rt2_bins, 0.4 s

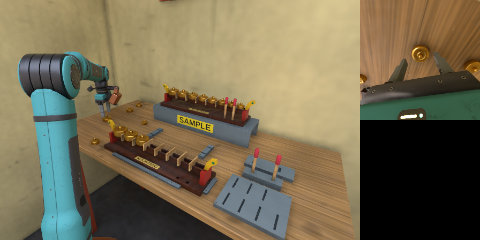R 324 660 55, 0 0 -100, 59 81 0, 68. Base. Camera 147 -459 479, 48 78 -41, 85 -52 1

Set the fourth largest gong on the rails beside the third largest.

0 128 128 121 128 128 128 96 128 128 128
